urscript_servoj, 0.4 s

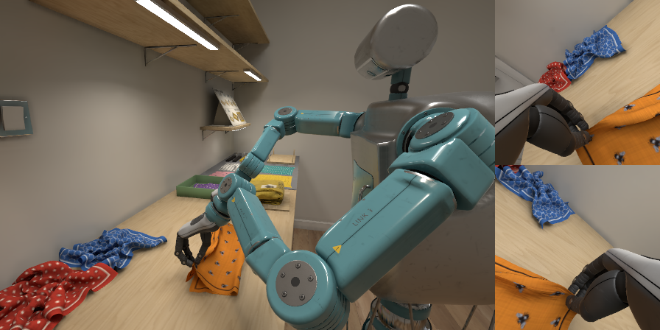R joints 105 27 -123 101 46 -60 103, 564 -139 842, 1 0 -100, 99 -15 1, 0, tips 16 43 122, 21 57 124, 4 58 124. L joints 52 26 -55 104 16 -91 64, 549 133 842, 2 0 -100, -98 -17 -2, 0, tips 16 -41 123, 21 -56 125, 4 -55 124. Torso joints 268. Base. Camera 308 655 1220, 20 -96 -22, -98 -20 1
servoj([1.8294, 0.4770, -2.1479, 1.7603, 0.7984, -1.0543, 1.8049]) # right
rq_move(255) # right
set_thumb([0.016, 0.043, 0.122]) # right
set_index([0.021, 0.057, 0.124]) # right
set_middle([0.004, 0.058, 0.124]) # right
servoj([0.9153, 0.4518, -0.9647, 1.8197, 0.2731, -1.5889, 1.1120]) # left
rq_move(255) # left
set_thumb([0.016, -0.041, 0.123]) # left
set_index([0.021, -0.056, 0.125]) # left
set_middle([0.004, -0.055, 0.124]) # left
set_torso([0.268])
set_base([0.000, 0.000, 0.0000])

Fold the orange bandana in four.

servoj([1.8958, 0.5095, -2.1192, 1.8670, 0.8176, -1.1463, 1.8373]) # right
set_thumb([0.016, 0.048, 0.120]) # right
set_index([0.021, 0.053, 0.123]) # right
set_middle([0.004, 0.057, 0.124]) # right
servoj([0.9549, 0.4778, -0.9299, 1.8864, 0.3200, -1.6244, 1.0623]) # left
rq_move(254) # left
set_thumb([0.016, -0.048, 0.121]) # left
set_index([0.021, -0.048, 0.122]) # left
set_middle([0.004, -0.053, 0.123]) # left
set_base([0.000, 0.000, -0.0003])
